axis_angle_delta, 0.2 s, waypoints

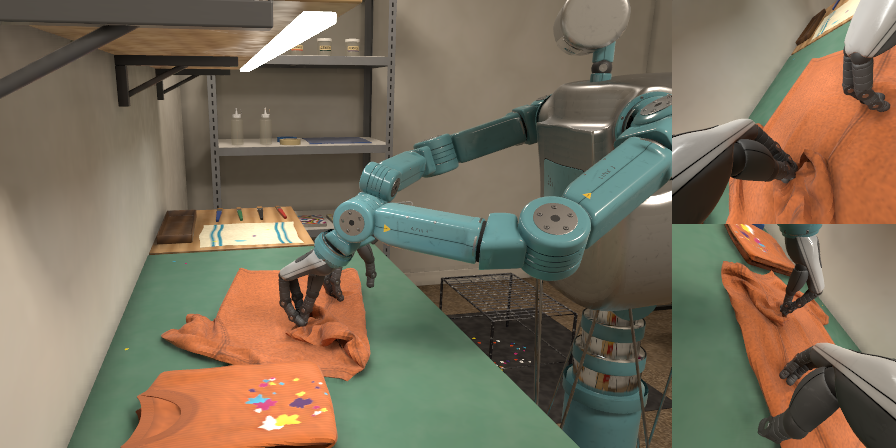R 576 69 24, -15 -9 -98, 86 48 -17, 60, tips 15 9 125, 21 84 126, 5 84 125. L 673 226 28, 2 -1 -100, -92 39 -2, 0, tips 15 -47 125, 22 -50 126, 6 -46 125. Base. Camera 628 1109 414, -1 -97 -24, -100 1 0

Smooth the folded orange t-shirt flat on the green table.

right position: 0.0 0.0 -0.1; rotation: -0.29 0.95 0.14 0.2; gripper: 6.1; thumb: 0.0 0.1 0.0; index: 0.0 0.0 0.0; middle: 0.0 0.0 0.0
left position: 0.7 0.2 0.3; thumb: 0.4 -3.1 -1.5; index: -0.3 2.3 -1.1; middle: 0.0 0.8 -0.5
base: 0.0 0.0 0.0
